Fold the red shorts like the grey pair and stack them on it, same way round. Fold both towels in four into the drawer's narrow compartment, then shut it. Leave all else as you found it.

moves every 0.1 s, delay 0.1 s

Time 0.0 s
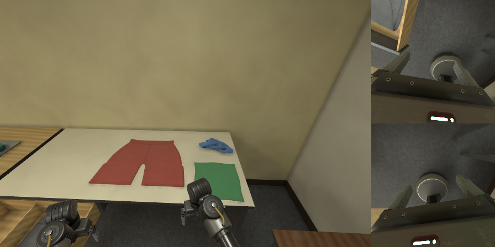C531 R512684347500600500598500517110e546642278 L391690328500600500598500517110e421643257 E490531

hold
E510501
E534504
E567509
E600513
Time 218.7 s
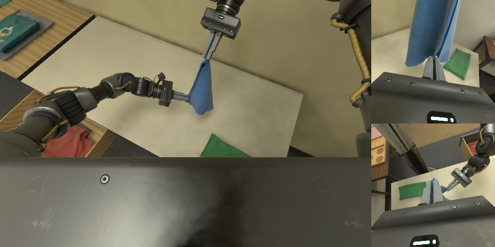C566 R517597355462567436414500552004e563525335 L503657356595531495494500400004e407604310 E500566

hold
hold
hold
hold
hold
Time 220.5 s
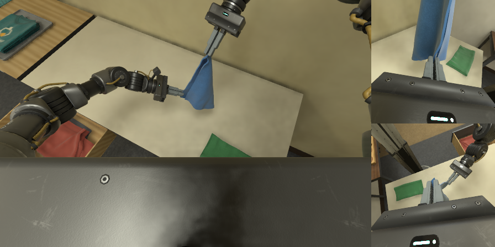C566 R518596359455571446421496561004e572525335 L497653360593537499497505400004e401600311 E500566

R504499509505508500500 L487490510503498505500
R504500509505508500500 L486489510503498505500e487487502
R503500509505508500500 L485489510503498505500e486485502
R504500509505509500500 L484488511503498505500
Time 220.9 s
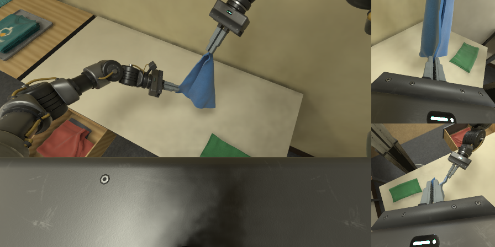C566 R520596362450574456428492569004e581527334 L491649364590543503499508400004e396596311 E500566

R503501510506509500500 L485488510504498505500
R504502511506510500500 L485487512504498505500
R503503510506510500500 L486488511503498506500
R503503510506510500500 L485487512503497506500
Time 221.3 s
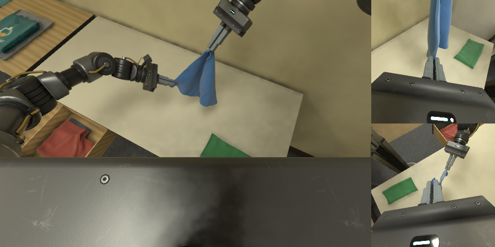C566 R521596366445577468437487577004e590530333 L485644368587549508501513401004e391591312 E500566

R502503511506509500500 L485487512504497506500
R502504511506510500500 L484488512504497505500
R502505511506510500500 L484488512504498506500
R502507511506510500500 L485488511504498506500
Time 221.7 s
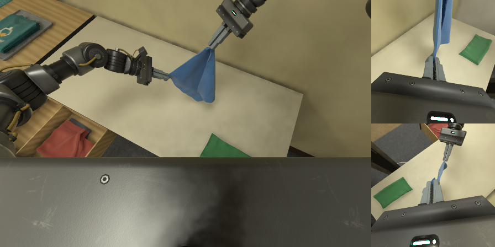C566 R522598370442579482448481583004e598534331 L479639373582555514504518402004e388586313 E500566

R502508511506510501500 L486488513504498506500
R502509511506510500500 L486490512504497506500
R501509511506510500500 L487489512504497506500
R500510511506510500500 L487489511504498506500
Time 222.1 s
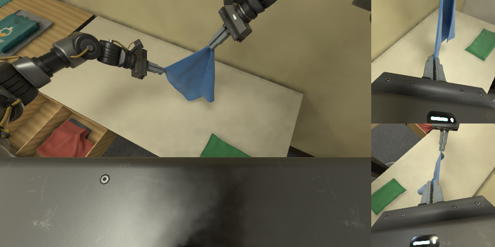C566 R523601375441580496459474587004e603538329 L473635378577561519506524403004e385581314 E500566

R499511511506510500500 L487489512503498505500
R500512511506510500500 L487490512503498506500
R500512511506510500500 L489491512504497506500
R499513510506509500500 L489491511504497506500
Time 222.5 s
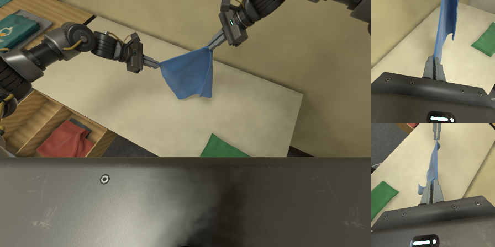C566 R522606379441580510471467590004e607542328 L469631382572565524506529404004e384576315 E500566

R498512510506509500500 L490492510504498505500
R498513510505509500500 L490491511503498505500
R498512510505509500500 L491493510503498505500
R498513509505509500500 L492492510503497505500
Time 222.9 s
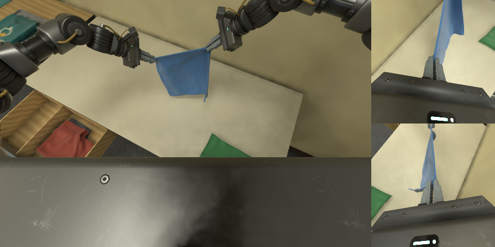C566 R522611383443579523482461590005e608547327 L465627387566569530507534406004e383573316 E500566

R498512509505508500500 L492493509503498505500
R498512509505508499500 L493493509503498505500
R497512508505508499500 L493494509503498505500
R497511508505507500500 L494494508503498504500
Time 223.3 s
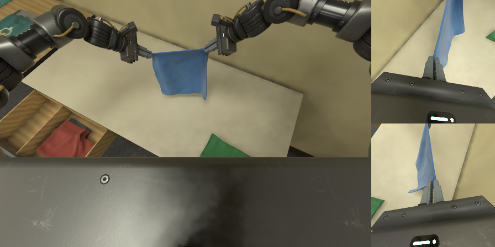C566 R520616387446577534492455589005e607552327 L462625390560572534507538408004e383570317 E500566

R497511507504507500500 L494494507503498504500
R497510507503506500500 L495495507503499504500
R497510506503506500500 L496495507502499504500
R498509505503505499500 L496496506502499503500
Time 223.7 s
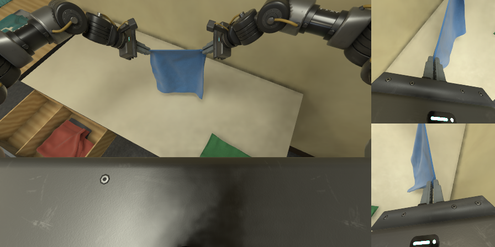C566 R519620390449575542499451587005e606556327 L460623393556574538507542410004e383568318 E500566

R499505504
L498499501
R500500500501501500500
hold
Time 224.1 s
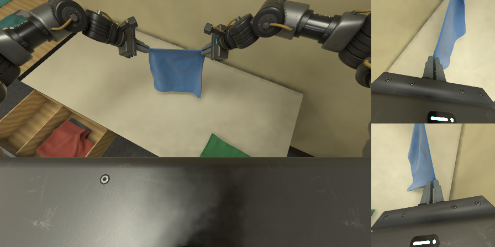C566 R518622391451574546502449586005e604558328 L459622395554574540507543410004e384567318 E500566

hold
hold
hold
hold
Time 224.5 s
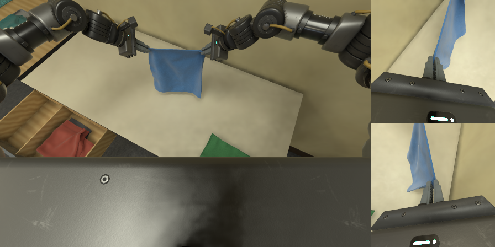C566 R518622391451574547503448585005e605558327 L459622395554574540507543410004e384566318 E500566

hold
hold
hold
hold
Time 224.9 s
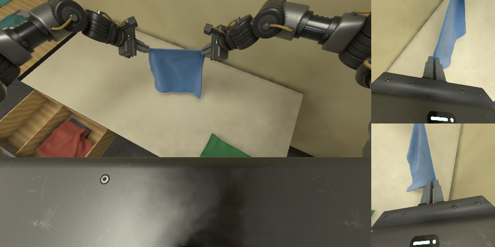C566 R518622391451574547503448585005e605558327 L459622395554574540507543410004e384566318 E500566

hold
hold
hold
hold
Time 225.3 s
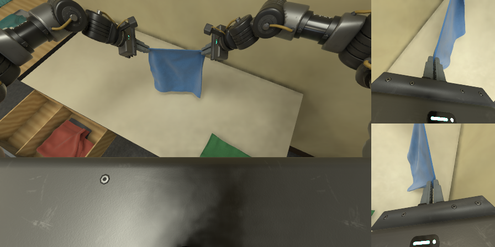C566 R518622391451574547503448585005e605558327 L459622395554574540507543410004e384566318 E500566

hold
R501501500502496498500 L500500500
R502502500504493495500 L501501500
R503503501506490493500 L502502500
R502503501507489493500 L502503501
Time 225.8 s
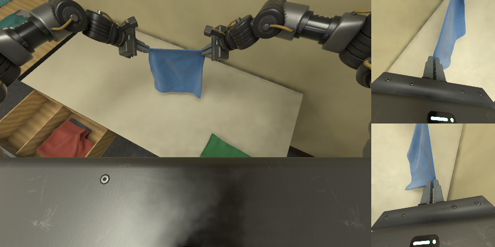C566 R519622391452574546495445584005e605558327 L459622395554574540507543410004e384567319 E500566

R503503501508488492500 L502503501500499500500
R503503501509487492500 L503503501
R503503501510485491500 L503503501
R503504501510485491500 L503504501
